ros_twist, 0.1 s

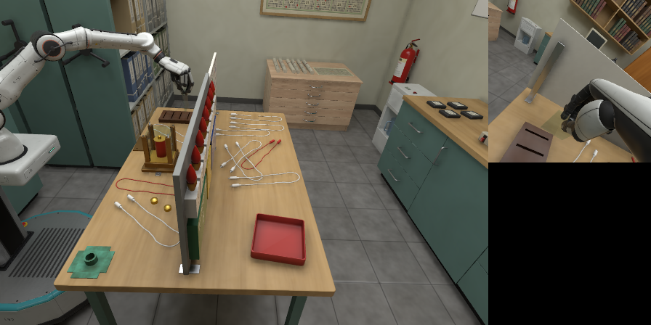R 739 485 183, 16 -1 -99, 98 -10 16, 0, tips 22 56 176, 34 76 178, 9 76 178, -15 61 79, -31 59 72. Base. Camera 994 -990 753, 5 82 -57, 100 -2 6

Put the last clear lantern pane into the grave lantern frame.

twist: {linear: {x: -0.016, y: -0.206, z: 0.088}, angular: {x: 0.11, y: 0.00, z: -0.55}}
gripper: {position: 0.000}
thumb: {thumb_x: 0.000, thumb_y: 0.000, thumb_z: 0.000}
index: {index_x: 0.000, index_y: 0.000, index_z: 0.000}
middle: {middle_x: 0.000, middle_y: 0.000, middle_z: 0.000}
ring: {ring_x: 0.000, ring_y: 0.000, ring_z: 0.000}
little: {little_x: 0.000, little_y: 0.000, little_z: 0.000}
cmd_vel: {linear: {x: 0.000, y: 0.000}, angular: {z: 0.00}}
